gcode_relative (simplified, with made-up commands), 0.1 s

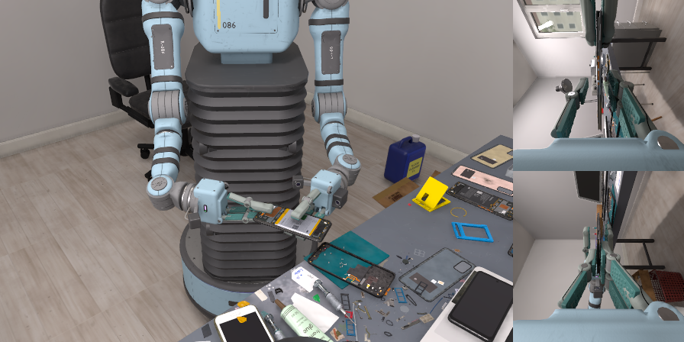R 491 32 40, 31 95 -1, 0 -1 -100, 5. L 528 98 41, 82 -57 0, 0 1 -100, 34. Camera 1183 -4 568, -85 2 -53, 3 100 0

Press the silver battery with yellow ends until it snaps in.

T1 G91 G1 X0.0 Y0.0 Z0.0 A0.0 B0.0 C0.0 S0.0
T2 G91 G1 X-1.6 Y1.2 Z0.9
